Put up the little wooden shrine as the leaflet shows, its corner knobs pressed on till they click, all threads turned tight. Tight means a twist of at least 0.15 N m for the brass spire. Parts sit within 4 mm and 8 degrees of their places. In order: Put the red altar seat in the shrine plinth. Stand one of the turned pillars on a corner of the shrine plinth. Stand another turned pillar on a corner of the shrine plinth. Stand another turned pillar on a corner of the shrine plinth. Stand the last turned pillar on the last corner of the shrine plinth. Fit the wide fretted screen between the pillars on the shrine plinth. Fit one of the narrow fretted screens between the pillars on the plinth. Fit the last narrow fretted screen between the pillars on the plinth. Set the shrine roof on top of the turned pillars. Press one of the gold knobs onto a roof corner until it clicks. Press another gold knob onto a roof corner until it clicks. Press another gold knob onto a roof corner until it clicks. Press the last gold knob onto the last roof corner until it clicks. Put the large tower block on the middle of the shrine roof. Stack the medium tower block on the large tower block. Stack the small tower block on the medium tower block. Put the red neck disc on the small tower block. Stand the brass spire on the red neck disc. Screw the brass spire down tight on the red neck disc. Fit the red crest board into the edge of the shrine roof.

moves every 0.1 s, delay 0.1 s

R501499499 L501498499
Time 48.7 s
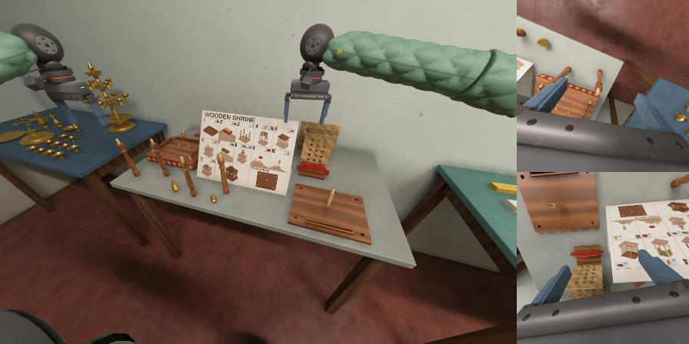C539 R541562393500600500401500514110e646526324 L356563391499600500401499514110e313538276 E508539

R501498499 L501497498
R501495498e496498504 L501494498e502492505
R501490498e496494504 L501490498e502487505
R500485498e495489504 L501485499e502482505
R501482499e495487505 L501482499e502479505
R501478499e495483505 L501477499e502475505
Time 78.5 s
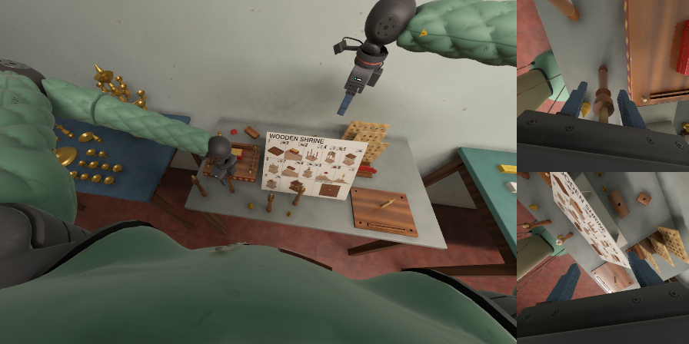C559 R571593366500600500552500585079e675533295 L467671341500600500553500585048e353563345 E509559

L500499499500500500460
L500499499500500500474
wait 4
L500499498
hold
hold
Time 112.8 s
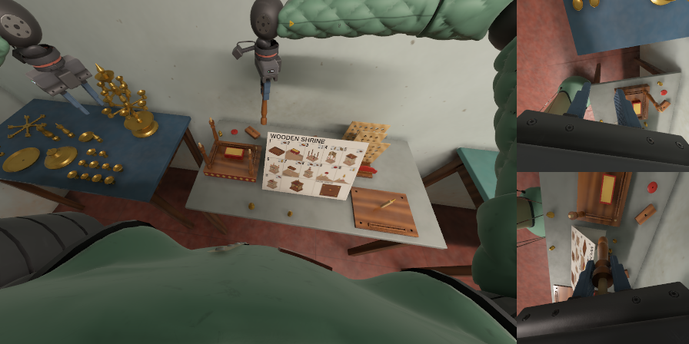C559 R506599390500600499477501597025e625527342 L371593363500600500552500585040e308557254 E509559

R482526531e465518518
R490539517
R497548506
R502554499
R502558498
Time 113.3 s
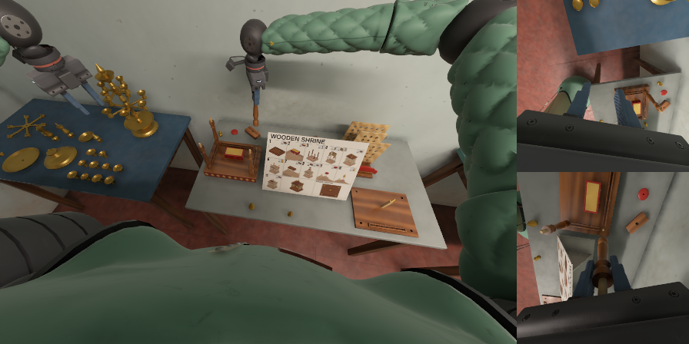C559 R499621401500600499477501597025e613540350 L371593363500600500552500585040e309557254 E509559

R501557498
R501558498e485534506
R500551498
R501542499
R501529498
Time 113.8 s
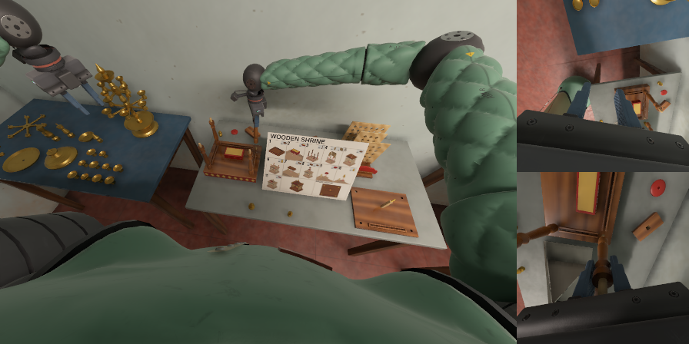C559 R499649401500600499477501597025e609555351 L371593363500600500552500585040e308557254 E509559

R501518498
R501507498
hold
hold
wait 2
R501498500
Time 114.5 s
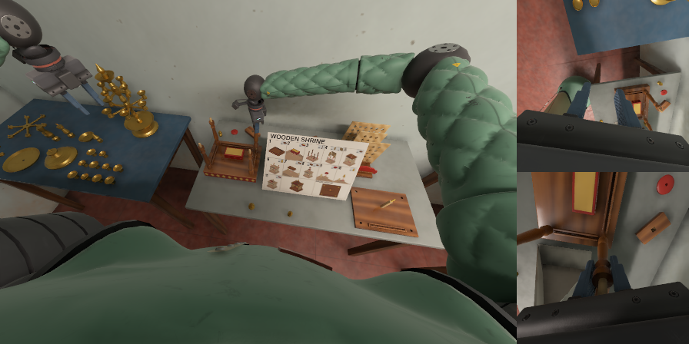C559 R499655401500600500477500597025e608558351 L371593363500600500552500585040e308557254 E509559

hold
hold
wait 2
R501499499
R501501499
R501503499
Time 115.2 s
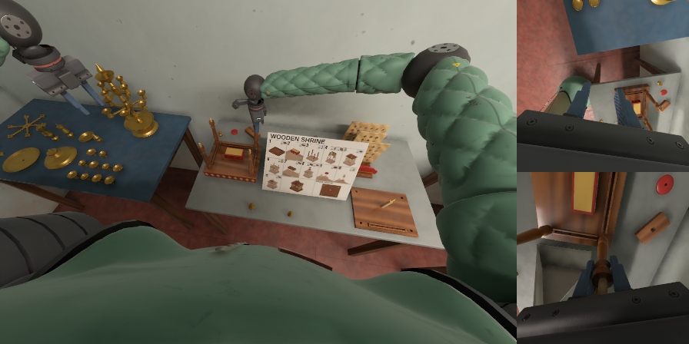C559 R499655402500600500477500597025e608558351 L371593363500600500552500585040e308557254 E509559

R501503498
R501503498
R501504499
R500504499
R500504499
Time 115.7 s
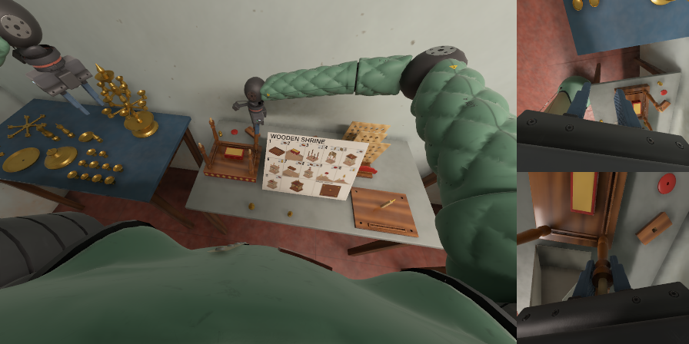C559 R499657401500600500477500597025e608559351 L371593363500600500552500585040e308557254 E509559

R501503498
R501503498
R501503499
R501502499
hold
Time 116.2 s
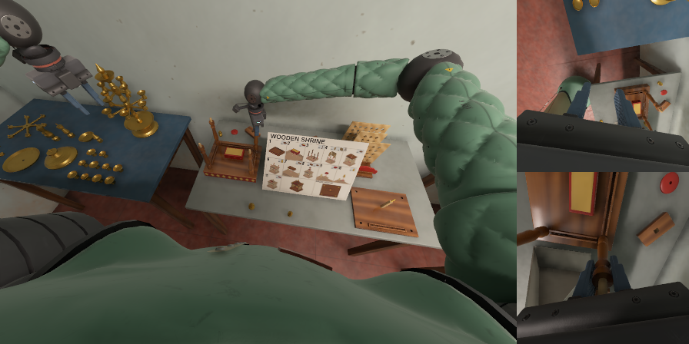C559 R499660401500600500477500597025e607561351 L371593363500600500552500585040e308557254 E509559

hold
hold
R501498499500500500515
hold
hold
hold
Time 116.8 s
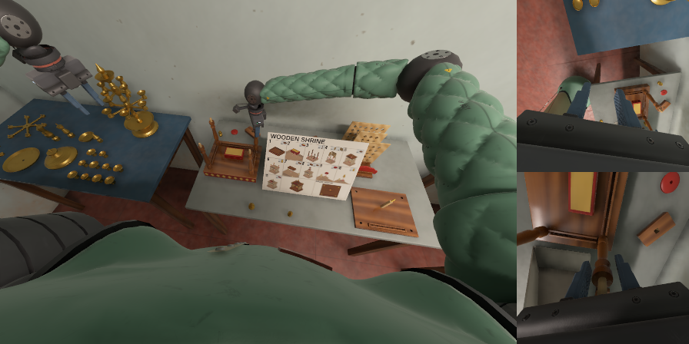C559 R499660402500600500477501597040e607561351 L371593363500600500552500585040e308557254 E509559

hold
hold
hold
hold
R501491498
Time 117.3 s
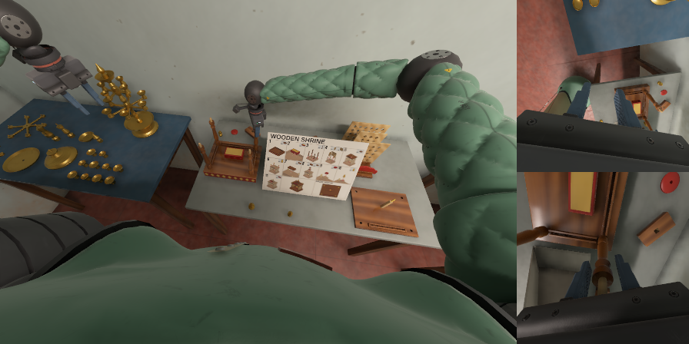C559 R499660402500600500477501597040e607561351 L371593363500600500552500585040e308557254 E509559

R501481498
R501466499
R501456499
R504453499e501476501 Le500497506
R510459499500501500500
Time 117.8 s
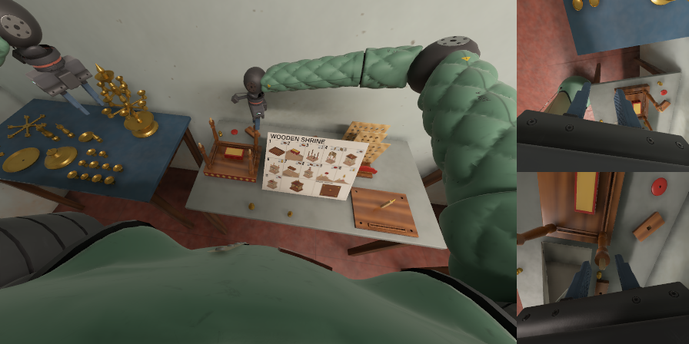C559 R499643401500600500477500597040e610551351 L371593363500600500552500585040e308556254 E509559

R526467502500502500500
R542473504500503500500
R553480504500504500500
R558485504500504500500
R557490504499504500500e533496482
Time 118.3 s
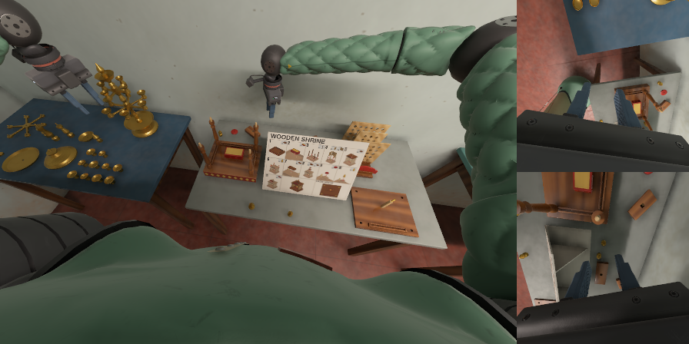C559 R518631403500600500482500598040e624544345 L371593363500600500552500585040e308556254 E509559

R557492505499505500500e532497481
R558494505500505500500e531497480
R558497504500504500497
R559496505500504500500
R558497505500504500495
